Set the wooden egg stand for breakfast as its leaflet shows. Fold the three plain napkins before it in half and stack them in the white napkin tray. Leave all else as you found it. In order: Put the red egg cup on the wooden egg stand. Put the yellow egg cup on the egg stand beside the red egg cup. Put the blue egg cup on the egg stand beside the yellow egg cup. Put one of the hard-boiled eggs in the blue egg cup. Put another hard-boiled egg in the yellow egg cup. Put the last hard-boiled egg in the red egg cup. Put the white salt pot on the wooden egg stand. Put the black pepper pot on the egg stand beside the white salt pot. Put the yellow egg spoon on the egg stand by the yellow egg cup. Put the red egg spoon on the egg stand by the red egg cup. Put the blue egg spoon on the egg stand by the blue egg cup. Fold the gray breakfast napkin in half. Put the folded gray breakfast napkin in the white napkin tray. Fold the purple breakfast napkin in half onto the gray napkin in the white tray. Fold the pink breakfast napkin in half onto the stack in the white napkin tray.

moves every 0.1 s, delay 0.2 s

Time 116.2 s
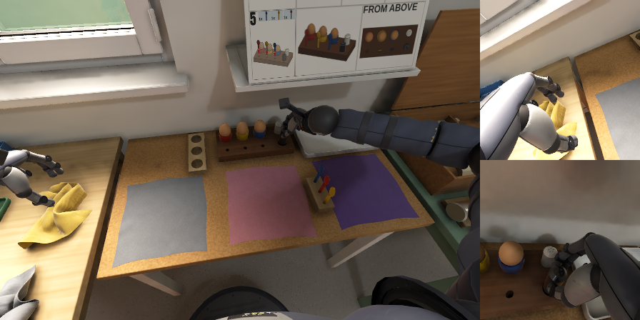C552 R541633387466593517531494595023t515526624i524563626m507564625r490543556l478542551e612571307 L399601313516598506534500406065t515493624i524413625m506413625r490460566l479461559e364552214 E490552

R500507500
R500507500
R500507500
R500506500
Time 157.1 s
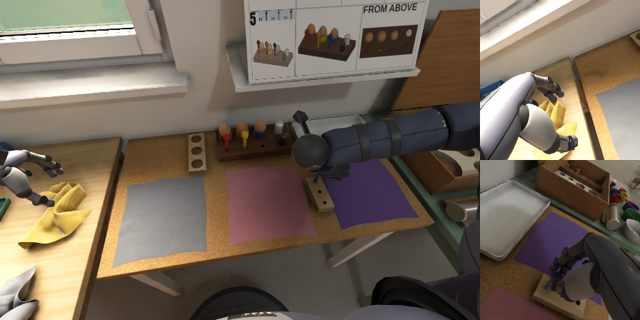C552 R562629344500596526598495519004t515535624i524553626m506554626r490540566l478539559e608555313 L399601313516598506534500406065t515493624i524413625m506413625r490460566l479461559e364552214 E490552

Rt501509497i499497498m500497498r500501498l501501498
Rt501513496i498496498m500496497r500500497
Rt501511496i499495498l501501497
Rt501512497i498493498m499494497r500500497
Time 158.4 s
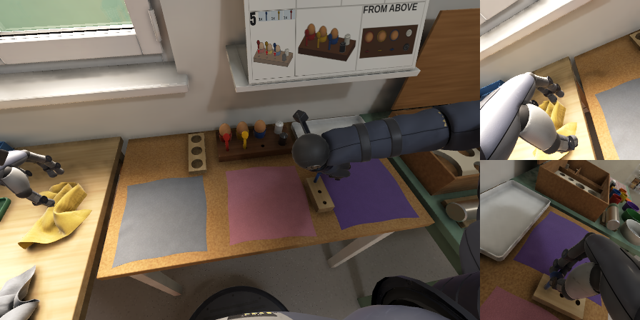C552 R562629344500596526598495519001t515536625i524553626m506553626r490541558l478541553e608555313 L399601313516598506534500406065t515493624i524413625m506413625r490460566l479461559e364552214 E490552

R500489500
R500488500r500502499
R499488500500499500500
R497489500500498500500
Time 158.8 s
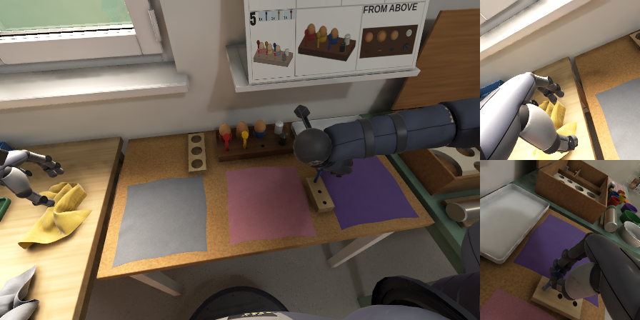C552 R562624344500596526598495519001t515536625i524553626m507553626r490542556l478542551e609553312 L399601313516598506534500406065t515493624i524413625m506413625r490460566l479461559e364552214 E490552

R494490500500496500500
R490492501500494500500
R487494503500491500500
R485497504500489500500
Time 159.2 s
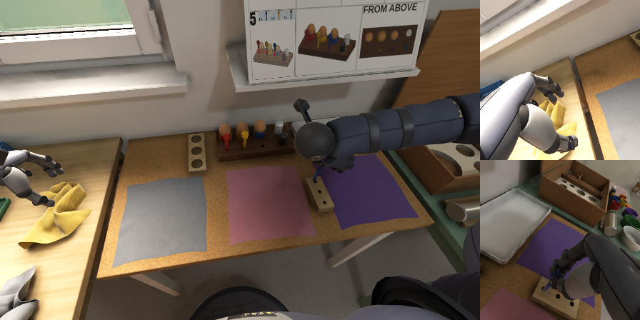C552 R559620345498596526597495525001t515536625i524553626m507553626r490543555l478542551e609551313 L399601313516598506534500406065t515493624i524413625m506413625r490460566l479461559e364552214 E490552

R484499504501487500500e493493505
R485499504501485499500e494493504
R487500506501485499500e499497501
R488501507501485499500
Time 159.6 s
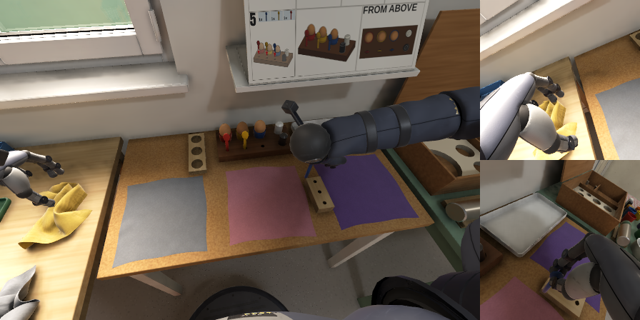C552 R552620346494596526590494543001t515536625i524553626m507553626r490543555l478542551e606549314 L399602313516598506534500406065t515493624i524413625m506413625r490460566l479461559e364552214 E490552

R489501507501485499500
R490500508501484499500
R490500508501484499500
R490501508502484499500
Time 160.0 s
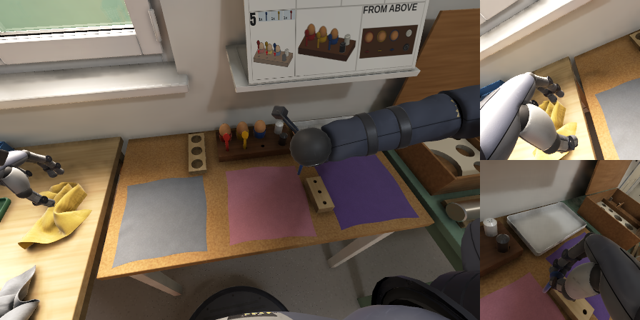C552 R547619350490596526577492563001t515536625i524553626m507553626r490543555l478542551e607548314 L399602313516598506534500406065t515493624i524413625m506413625r490460566l479461559e364552214 E490552

R490501508502484499500
R490501508501484499500
R490501508501484499500
R490501509502484500500
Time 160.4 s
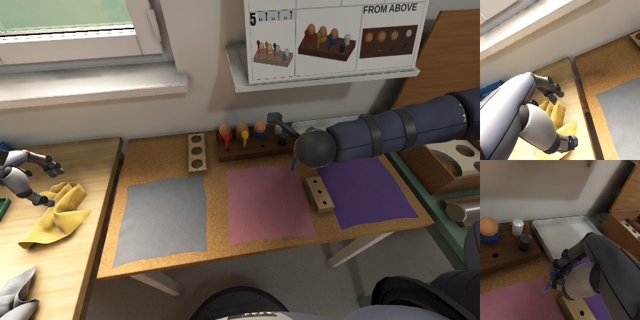C552 R542620353485596524559489580001t515536625i524553626m507553626r490543555l478542551e609548313 L399602313516598506534500406065t515493624i524413625m506413625r490460566l479461559e364552214 E490552

R490500510502484500500
R490500511501484499500
R488501512501484500500
R487501515501484500500
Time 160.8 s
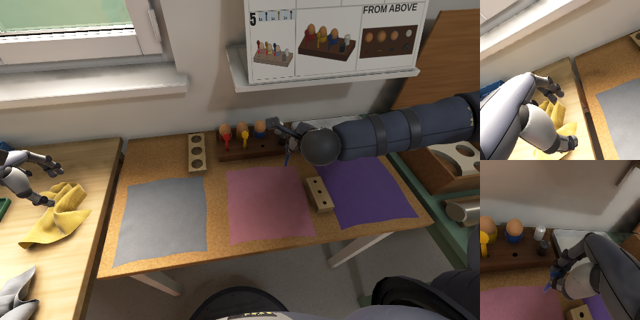C552 R537620358481596522537487592001t515536625i524553626m507553626r490543555l478542551e611547311 L399602313516598506534500406065t515493624i524413625m506413625r490460566l479461559e364552214 E490552

R486501517501484500500e498496501
R485500519501484501500e497496502
R486500519501485501500e499505501
R486500519501485501500e498508502
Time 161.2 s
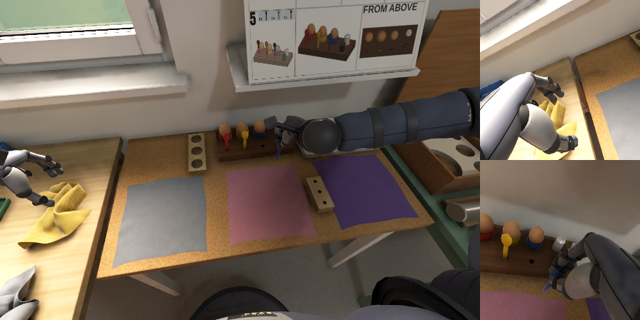C552 R531621365476595518514485598001t515536625i524553626m507553626r490543555l478542551e610546311 L399601313516598506534500406065t515493624i524413625m506413625r490460566l479461559e364552214 E490552

R488501518501487501500e495503504
R489500518501489501500
R491500517501492500500
R493500515501495500500
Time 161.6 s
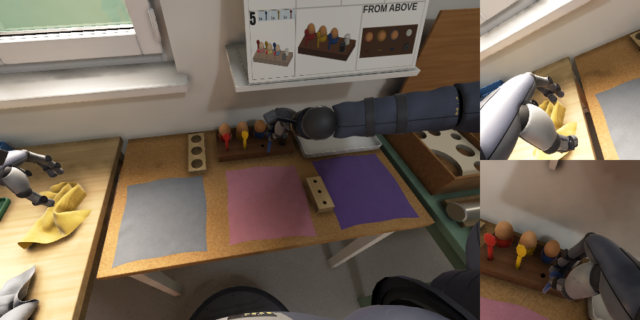C552 R525621373472595513494484599001t515536625i524553626m507553626r490543555l478542551e608547313 L399601313516598506534500406065t515493624i524413625m506413625r490460566l479461559e364552214 E490552

R496500513e496505504
R498500511e497507503
R499501508500500500500e498505502
R499500506
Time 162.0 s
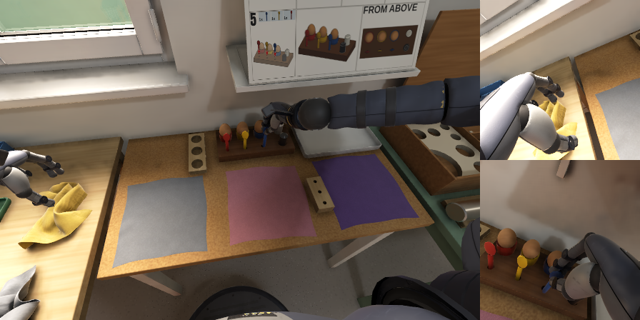C552 R523621379471595513489484598001t515536625i524553626m507553626r490543555l478542551e606548315 L399602313516598506534500406065t515493624i524413625m506413625r490460566l479461559e364552214 E490552

R499500504
R499500502
R500500501
hold
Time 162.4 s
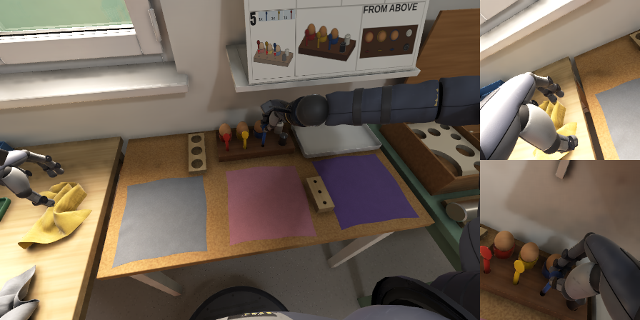C552 R523621381472595513489484598001t515536625i524553626m507553626r490543555l478542551e605549316 L399601313516598506534500406065t515493624i524413625m506413625r490460566l479461559e364552214 E490552

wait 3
R501501498500500501500
R501502498
R500503498
R500503499
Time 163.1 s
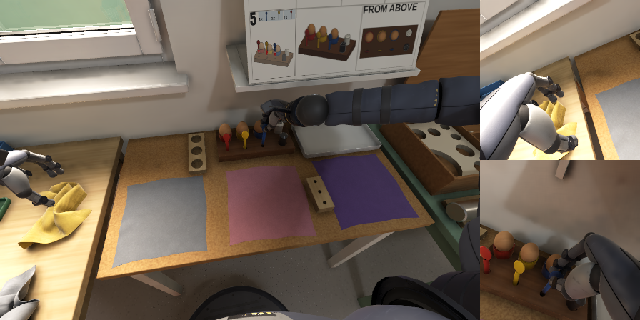C552 R523622381471595513489483598001t515536625i524553626m507553626r490543555l478542551e606549315 L399601313516598506534500406065t515493624i524413625m506413625r490460566l479461559e364552214 E490552

R500504500
R500504501499500500500
R500505501
R500505501499500500500
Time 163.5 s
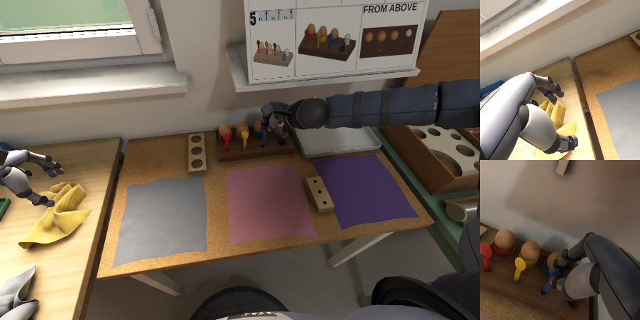C552 R523623381471595513489484598001t515536625i524553626m507553626r490543555l478542551e605550316 L399601313516598506534500406065t515493624i524413625m506413625r490460566l479461559e364552214 E490552

R500506501498500500500
R500506501
R499506502498500499500
R499506502
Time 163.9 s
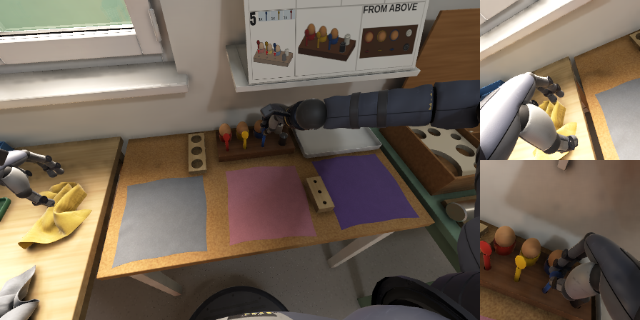C552 R523626381471595510489486598001t515536625i524553626m507553626r490543555l478542551e604551316 L399601313516598506534500406065t515493624i524413625m506413625r490460566l479461559e364552214 E490552

R499505502498500500500
R500504501498500500500
R500502501
R500502500
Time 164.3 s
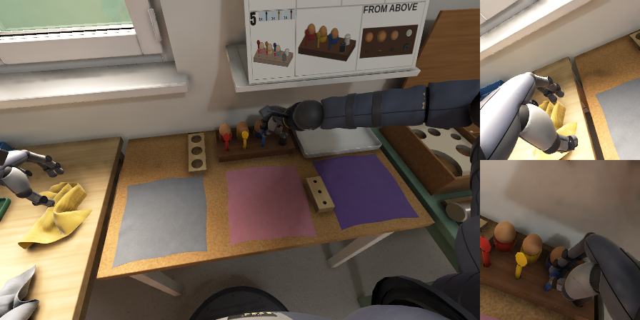C552 R522628382471596507489489599001t515536625i524553626m507553626r490543555l478542551e602551317 L399601313516598506534500406065t515493624i524413625m506413625r490460566l479461559e364552214 E490552

R500501500
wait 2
Rt500506498i500497499m499497499
Rt500499500i500499500m500499500
Rt500499500i500502500m500502500
Rt500498500i500503500m500503500
Rt500497500i500504500m500504500
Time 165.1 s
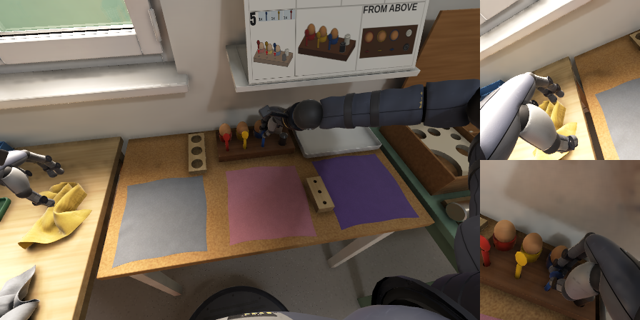C552 R522629382472596507489489599003t515535625i524553626m507553626r490543555l478542551e602551318 L399601313516598506534500406065t515493624i524413625m506413625r490460566l479461559e364552214 E490552

Rt500493500i499511500m500509500r500499502l500499501
Rt500486499i499516499m500516499r500496504l501497503
Rt500486499i500517499m500517499r500499505l501498505
Rt500491500r500499503
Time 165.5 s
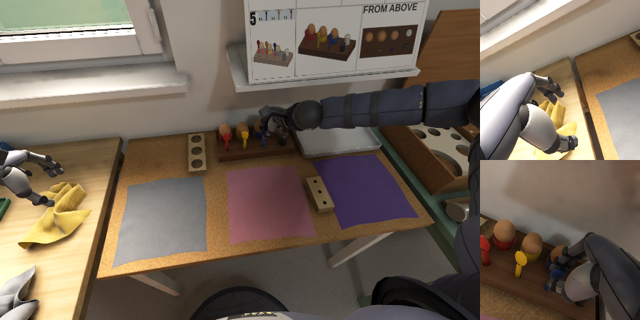C552 R522629382472596507489489599016t515530625i523561626m507561626r490543557l478541551e602551318 L399601313516598506534500406065t515493624i524413625m506413625r490460566l479461559e364552214 E490552

Rr500500506l500500502
Rl500500502
Rr500499504
Rr500500502l500500502
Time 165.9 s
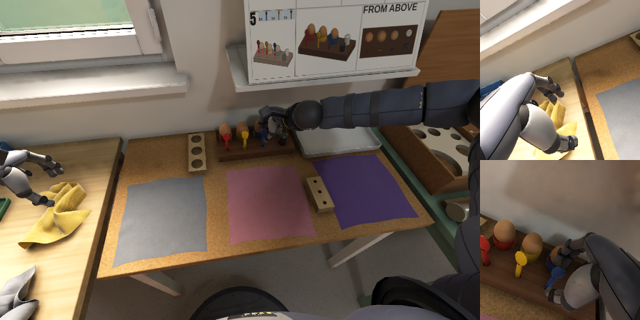C552 R522629382472596507489489599042t515518624i524575625m507575625r490540563l478539556e602551318 L399601313516598506534500406065t515493624i524413625m506413625r490460566l479461559e364552214 E490552

hold
Rl500500502
hold
Rl501500501
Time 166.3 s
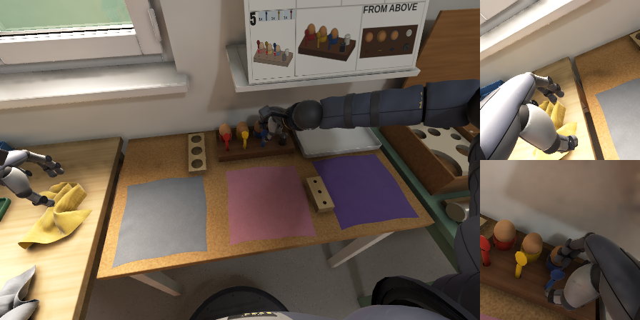C552 R522629382472596507489489599042t515518625i524575625m507575625r490540566l478539558e602551318 L399601313516598506534500406065t515493624i524413625m506413625r490460566l479461559e364552214 E490552

Lt500499500i500501500m500501500
Lt500491500i500509500m500509500
R500499500 Lt500496500i500502500m500502500
R500497500 Lt500487499i500506500m500506499r500500498l500499499
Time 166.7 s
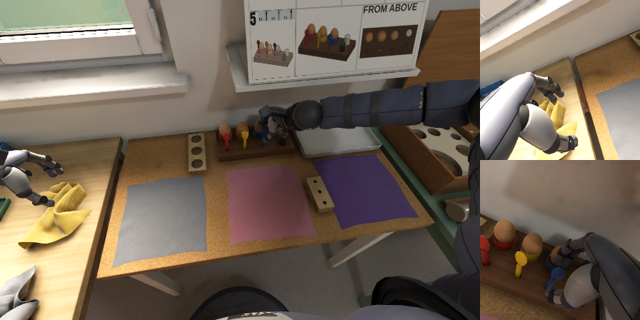C552 R522629382472596507489489599042t515518625i524575625m507575625r490540566l479539559e602551318 L399601313516598506534500406064t515493624i524414625m506414625r490460566l479461559e364552214 E490552

R500496500501500500500 Lt500496500i500505500m500505500r500500501l500499500
R501494499502500500500 Lt500496500i500505500m500505500r500500501l500500501
R501492499503500500500 Lt500501500i500501500m500501500r500500501
R500490499504500500500 Lt500489498i500505499m500504499r500500499l500500499
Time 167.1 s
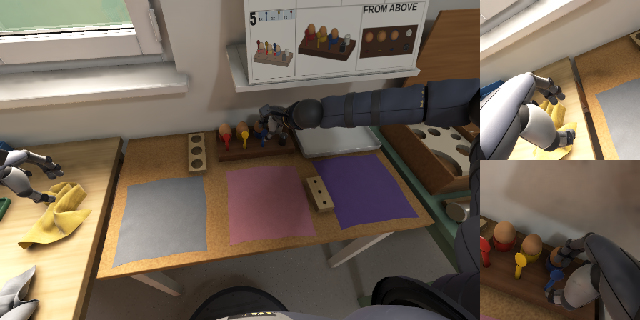C552 R522628382472596508489488599042t515518625i524575625m507575625r490540566l479539559e603551317 L399601313516598506534500406046t515483624i524422625m506422625r490460566l479461559e364552214 E490552

R500489497504500500500 Lt500499500i500502500m500502500r500499500l500500499
R501489494504499499500 Lt500492499i500505499m500505499r500500499
R501490491503499499500 Lt500504501i500500501m500500501r500500501l500500501
R501492486
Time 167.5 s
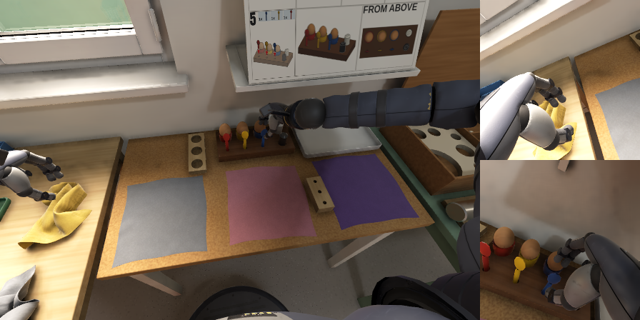C552 R523623381472595514489483598042t515518625i524575625m507575625r490540566l479539559e605550315 L399601313516598506534500406038t515478624i524425625m506425625r490460566l479461559e364552214 E490552

R499494481501499499500 L501501500
R496497476500499498500 L502503500500501500500i500499500
R491498473498498498500e499496500 L503506500500502500500
R485499473498498498500e495495504 L505509501500503501500
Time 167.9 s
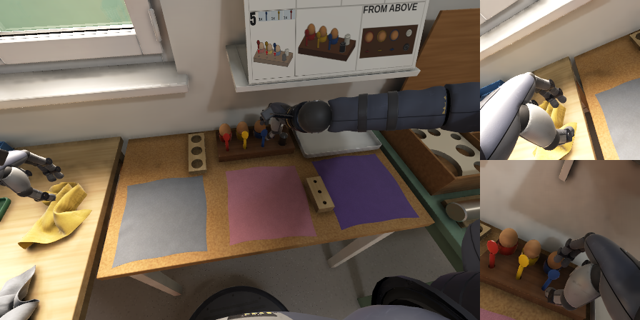C552 R523620374473595516487480597042t515518625i524575625m507575625r490540566l479539559e608550313 L399602313516598506534500406040t515481624i524425626m506425626r490460566l478461560e364552214 E490552

R480501473498498497500e489495509 L507513501500503501500
R476502472497497497500 L509517501500504501500
R473502471497497497500 L511519501500505501500
R473502472497497497500 L511520501500505501500
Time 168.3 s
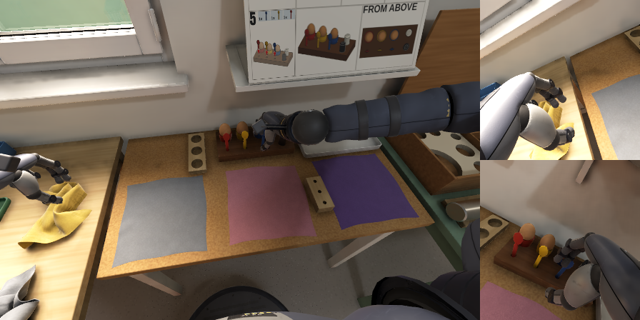C552 R515620362476596512483484597042t515518625i524575625m507575625r490540566l479539559e604548316 L401607314516599505530500405041t515481624i524425626m506425626r490460567l478461560e363553216 E490552

R473503473497497497500 L511520501501505501500
R473504474498498497500 L512521501501505501500
R472505475498498497500 L512521501500505501500
R472507477497498498500 L511521501500505501500
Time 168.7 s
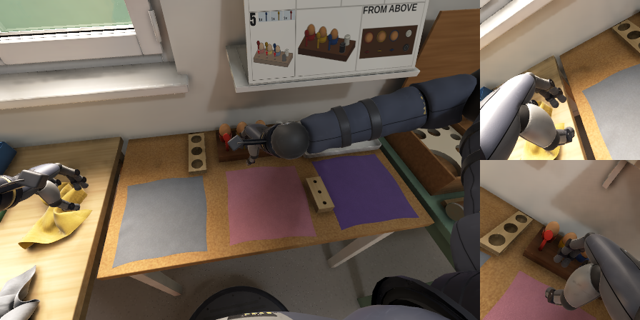C552 R504621349480598507479489597042t515518625i524575625m507575625r490540566l479539559e593549323 L406616314514599505522501402041t515481624i524425626m506425626r490460567l478461560e363555220 E490552

R471510478497498498500e465505513 L511521502500505501500
R471512480498498498500e463506512 L511520502500505501500e499507512
R472513481499499498500 L510520501500505501500
R472514482499499499500 L510519501501505501500
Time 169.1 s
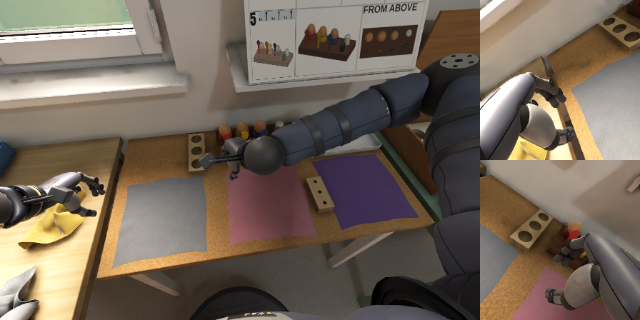C552 R491624339484599503475493597042t515518625i524575625m507575625r490540566l479539559e578550329 L411624315513599503514501401041t515481624i524425626m506425626r490460567l478461560e362557226 E490552

R472516482498499499500 L509519501
R473515483498499499500 L507517501500502500500
R476515484499499499500 L505517500500502500500
R481515487499499499500 L503516500
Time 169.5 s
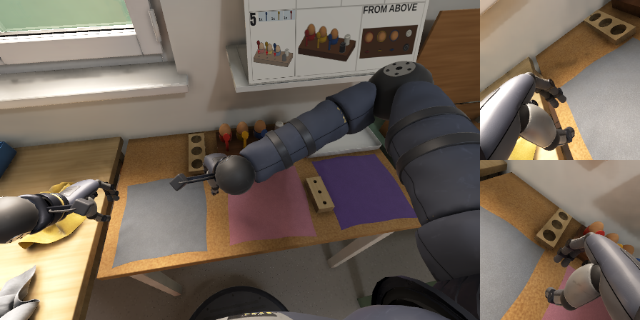C552 R478632331486599500474496596042t515518625i524575625m507575625r490540566l479539559e562558332 L415634315512599503508502400041t515481624i524425626m506425626r490460567l478461560e363561231 E490552

R486516490 L504515500
R490517493 L503514501
R492518495500500500500 L502514501
R495517496 L503513500
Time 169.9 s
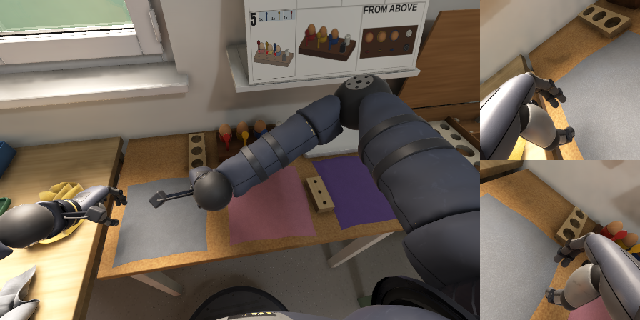C552 R471639326487599499473498596042t515518625i524575625m507575625r490540566l479539559e553564331 L417641316512599503507502400041t515481624i524425626m506425626r490460567l478461560e363564234 E490552

R497515497 L502512499
R498512498 L502509500
R498508499 L502507500
R499505499 L501504500
